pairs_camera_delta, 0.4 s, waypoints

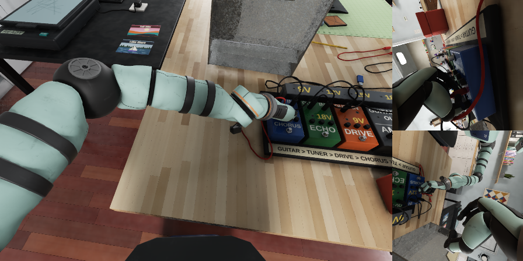R 408 -173 319, -25 -26 93, -95 27 -17, 14, tips 14 21 91, 14 58 92, 5 37 62. L 247 -67 520, 35 -34 87, -91 -34 23, 0, tips 12 -33 89, 15 -51 93, 5 -38 52. Base. Head -1 44. Camera 474, 0 -54 -84

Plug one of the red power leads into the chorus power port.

R: position x=+0 y=-1 z=+0 rotation rx=+0.0 ry=+0.1 rz=+0.0 grip=+1 thumb thumb_x=+0 thumb_y=+0 thumb_z=+0 index index_x=+0 index_y=+0 index_z=+0 middle middle_x=+0 middle_y=+0 middle_z=-1 | L: position x=+0 y=+0 z=+10 rotation rx=+0.0 ry=-0.4 rz=+0.2 grip=+1 thumb thumb_x=+6 thumb_y=-21 thumb_z=-16 index index_x=+7 index_y=+29 index_z=-23 middle middle_x=+0 middle_y=+0 middle_z=+0 | base forward=+0 left=+0 turn_left=+0.0
